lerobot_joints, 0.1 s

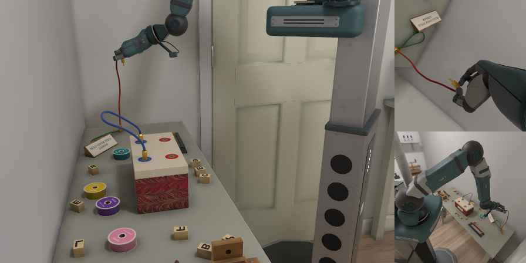R joints -27 53 111 -51 -85, 641 266 1090, 91 -20 -36, 15 97 -16, 0, tips 17 36 106, 19 56 107, 7 45 63. Torso joints 870. Base. Camera -278 1175 1241, 52 -79 -32, -84 -55 -2
{"j1.pos": -27.5, "j2.pos": 52.9, "j3.pos": 110.6, "j4.pos": -50.7, "j5.pos": -84.7, "grip.pos": 0, "thumb_x.pos": 16.7, "thumb_y.pos": 36.0, "thumb_z.pos": 106.3, "index_x.pos": 19.4, "index_y.pos": 56.5, "index_z.pos": 107.4, "middle_x.pos": 6.5, "middle_y.pos": 45.3, "middle_z.pos": 62.6, "t1.pos": 870.0, "forward.pos": 0.0, "left.pos": 0.0, "turn_left.pos": 0.0}

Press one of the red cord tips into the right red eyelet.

{"j1.pos": -27.5, "j2.pos": 50.0, "j3.pos": 112.0, "j4.pos": -49.2, "j5.pos": -84.7, "grip.pos": 0, "thumb_x.pos": 18.5, "thumb_y.pos": 45.5, "thumb_z.pos": 101.2, "index_x.pos": 20.5, "index_y.pos": 48.2, "index_z.pos": 102.7, "middle_x.pos": 6.5, "middle_y.pos": 45.4, "middle_z.pos": 62.5, "t1.pos": 870.0, "forward.pos": 0.1, "left.pos": 0.0, "turn_left.pos": 0.0}
